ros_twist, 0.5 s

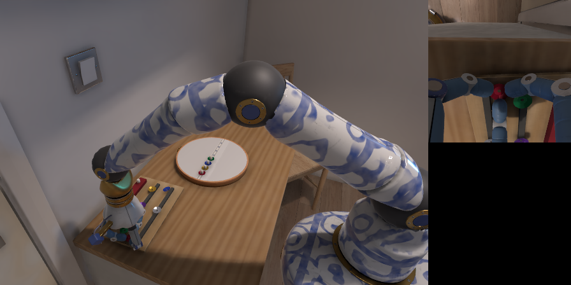R 583 187 18, 0 0 -100, 92 -39 0, 16, tips 0 -17 131, 14 8 131, -14 8 131. Base. Camera 204 462 626, 38 -72 -58, -88 -48 3

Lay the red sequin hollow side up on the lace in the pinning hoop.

twist: {linear: {x: -0.004, y: -0.138, z: 0.118}, angular: {x: 0.11, y: -0.50, z: 0.00}}
gripper: {position: 0.001}
thumb: {thumb_x: 0.000, thumb_y: 0.000, thumb_z: 0.000}
index: {index_x: 0.000, index_y: 0.000, index_z: 0.000}
middle: {middle_x: 0.000, middle_y: 0.000, middle_z: 0.000}
cmd_vel: {linear: {x: 0.000, y: 0.000}, angular: {z: 0.000}}
